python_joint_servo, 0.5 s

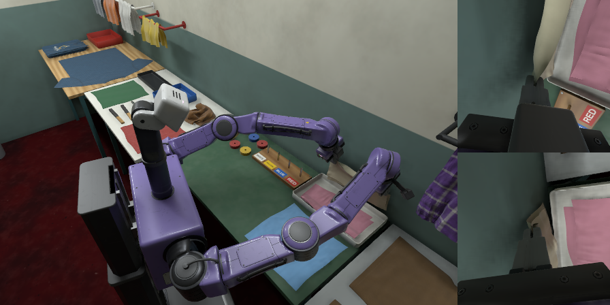R joints 102 13 97 34 -68 -90 -59, 764 -170 146, 48 14 -87, -83 -24 -50, 2. L joints 122 -10 43 39 -30 -83 -12, 706 30 146, 48 14 -87, -83 -24 -50, 2. Torso joints 544. Base. Camera 47 -633 887, 25 73 -63, 94 -35 -3
right.servo_j([1.776, 0.235, 1.692, 0.587, -1.182, -1.563, -1.029])
right.gripper.move(0.002)
left.servo_j([2.126, -0.182, 0.744, 0.673, -0.531, -1.453, -0.204])
left.gripper.move(0.002)
torso.move(0.544)
base.move(0.000, 0.000, 0.000)

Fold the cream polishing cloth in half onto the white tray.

right.servo_j([1.698, 0.442, 1.724, 0.936, -1.230, -1.537, -0.958])
right.gripper.move(0.000)
left.servo_j([2.251, -0.159, 0.696, 0.987, -0.568, -1.326, -0.014])
left.gripper.move(0.001)
torso.move(0.543)
